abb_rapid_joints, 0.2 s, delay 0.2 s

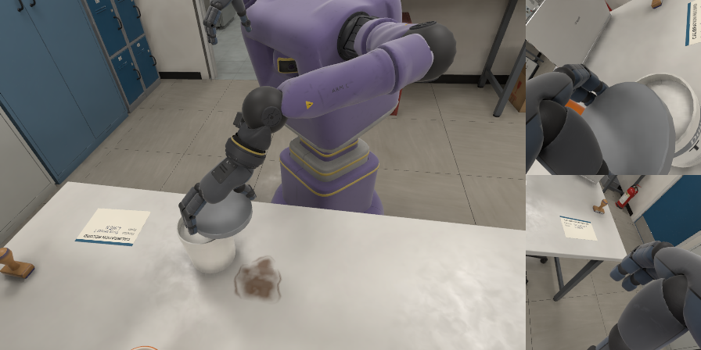R joints 145 1 -83 98 -84 96 -82, 408 73 313, 0 0 -100, 100 0 0, 83, tips 17 -11 104, 26 92 107, 7 92 107. L joints -42 120 50 82 95 -48 21, 649 449 147, 1 0 -100, -100 0 -1, 83, tips 17 20 98, 26 -102 100, 7 -102 100. Torso joints 208. Camera 756 837 568, -34 -67 -66, -85 52 -9
T_ROB_R: MoveAbsJ [144.9,1.3,-82.9,98.5,-83.9,96.4,-82.2], vmax, fine, tool0;
T_ROB_R: g_MoveTo 82.6;
T_ROB_R: Set_thumb [16.7,-10.8,104.2];
T_ROB_R: Set_index [26.3,91.7,106.6];
T_ROB_R: Set_middle [7.2,91.7,106.6];
T_ROB_L: MoveAbsJ [-41.7,120.4,49.7,82.0,95.1,-48.0,21.0], vmax, fine, tool0;
T_ROB_L: g_MoveTo 82.6;
T_ROB_L: Set_thumb [17.3,20.2,98.2];
T_ROB_L: Set_index [26.3,-101.8,99.9];
T_ROB_L: Set_middle [7.2,-101.8,99.8];
Set_torso [207.6];

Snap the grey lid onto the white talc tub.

T_ROB_R: MoveAbsJ [145.0,1.3,-82.9,98.4,-83.8,96.4,-82.2], vmax, fine, tool0;
T_ROB_L: MoveAbsJ [-45.8,128.2,50.5,76.9,96.3,-45.1,24.2], vmax, fine, tool0;
T_ROB_L: Set_thumb [16.9,9.2,102.5];
T_ROB_L: Set_index [26.3,-90.0,103.0];
T_ROB_L: Set_middle [7.2,-96.0,101.8];
